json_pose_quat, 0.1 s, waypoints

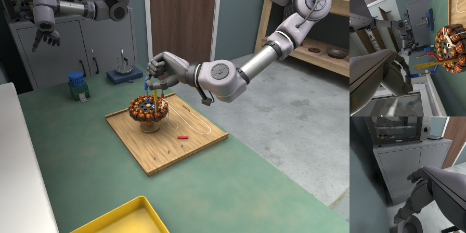R 499 -438 142, 44 -37 -82, -64 -77 0, 96, tips 15 -12 123, 26 105 124, 5 106 125, -16 106 122, -40 102 103. L 334 301 225, 87 -39 -29, 33 91 -25, 0, tips 16 -36 108, 21 -54 110, 5 -45 65, -12 -42 58, -28 -40 52. Base. Camera 614 874 556, -45 -67 -58, -83 56 0
{"right": {"position": [0.499, -0.438, 0.142], "rotation": [0.102, 0.896, -0.325, 0.284], "gripper": 0.096, "thumb": [0.015, -0.012, 0.123], "index": [0.026, 0.105, 0.124], "middle": [0.005, 0.106, 0.125], "ring": [-0.016, 0.106, 0.122], "little": [-0.040, 0.102, 0.103]}, "left": {"position": [0.334, 0.301, 0.225], "rotation": [0.560, 0.064, 0.801, -0.200], "gripper": 0.000, "thumb": [0.016, -0.036, 0.108], "index": [0.021, -0.054, 0.110], "middle": [0.005, -0.045, 0.065], "ring": [-0.012, -0.042, 0.058], "little": [-0.028, -0.040, 0.052]}, "base": [0.000, 0.000, 0.000]}

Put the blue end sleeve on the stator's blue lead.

{"right": {"rotation": [0.102, 0.900, -0.321, 0.278]}, "left": {"position": [0.335, 0.301, 0.225], "rotation": [0.556, 0.066, 0.804, -0.199], "gripper": 0.001, "thumb": [0.017, -0.040, 0.106], "index": [0.021, -0.051, 0.108], "middle": [0.005, -0.045, 0.066]}}
